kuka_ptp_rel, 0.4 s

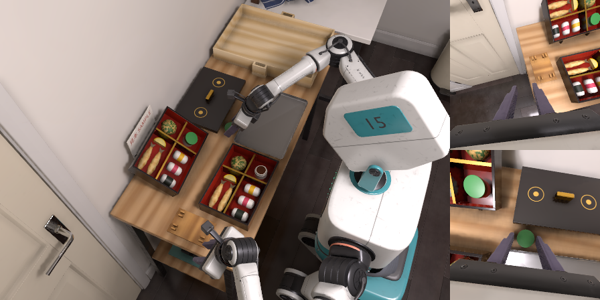R joints 96 46 -102 106 -111 70 65, 555 -206 20, 42 0 -91, 0 -100 0, 58. L joints 137 81 -118 137 -95 78 51, 413 297 139, 50 -5 -87, -10 -99 0, 40. Torso joints 270. Camera 168 577 1294, 25 -46 -85, -90 -43 -3

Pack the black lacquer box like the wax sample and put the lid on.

R: PTP_REL {A1 -0.38, A2 0.33, A3 0.00, A4 0.12, A5 -0.30, A6 -0.63, A7 0.07}
R: GRIP(42.3)
